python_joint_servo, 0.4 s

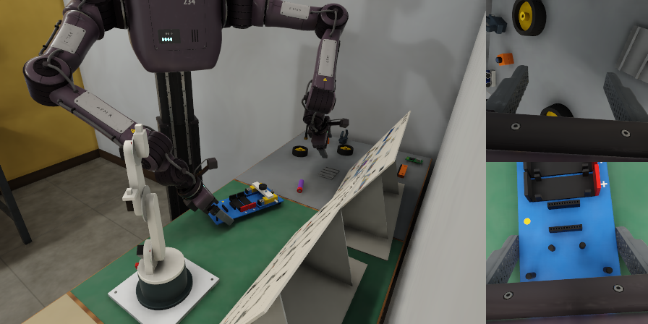R joints 58 27 -100 75 -36 10 -146, 432 20 23, -9 61 -79, 99 15 0, 99. L joints 80 62 -130 97 -82 -27 -2, 265 504 87, -31 57 -76, 57 -53 -63, 80. Torso joints 833. Base. Camera 1122 -178 546, -83 32 -45, 36 93 0
right.servo_j([1.005, 0.468, -1.751, 1.316, -0.625, 0.173, -2.543])
right.gripper.move(0.099)
left.servo_j([1.401, 1.089, -2.263, 1.701, -1.424, -0.463, -0.029])
left.gripper.move(0.080)
torso.move(0.833)
base.move(0.000, 0.000, 0.000)

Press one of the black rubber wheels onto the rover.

right.servo_j([1.004, 0.467, -1.751, 1.314, -0.625, 0.174, -2.543])
right.gripper.move(0.085)
left.servo_j([1.317, 1.115, -2.293, 1.558, -1.386, -0.538, 0.449])
